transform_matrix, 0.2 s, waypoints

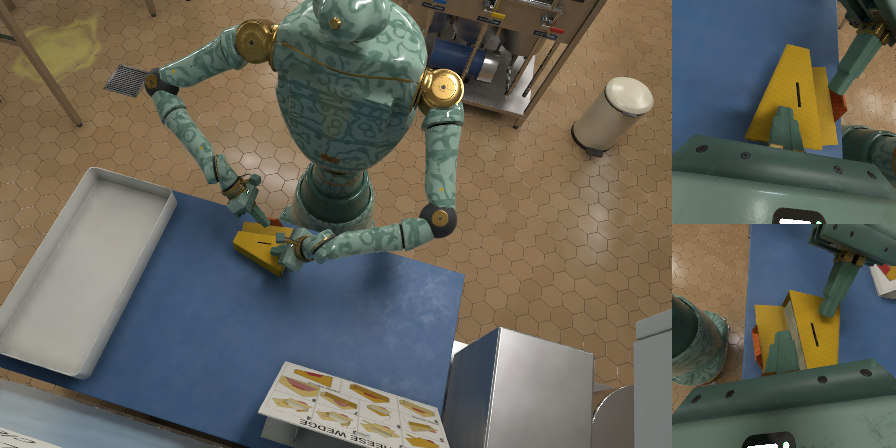R 384 -117 69, 22 71 -67, 88 15 45, 0. L 460 -56 69, -2 -68 -74, -100 4 -2, 0. Base. Camera 911 184 1292, -43 -8 -90, -31 95 7
right matrix: -0.424 0.879 0.217 0.384 0.684 0.154 0.713 -0.117 0.594 0.451 -0.666 0.069; gripper: 0.000
left matrix: -0.042 -0.999 -0.019 0.460 -0.734 0.044 -0.677 -0.056 0.677 -0.015 -0.736 0.069; gripper: 0.000
base: 0.000 0.000 0.000

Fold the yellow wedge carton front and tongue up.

right matrix: -0.354 0.929 0.106 0.342 0.688 0.182 0.702 -0.130 0.633 0.321 -0.704 0.064
left matrix: -0.039 -0.999 -0.027 0.457 -0.740 0.047 -0.671 -0.057 0.672 -0.007 -0.741 0.062
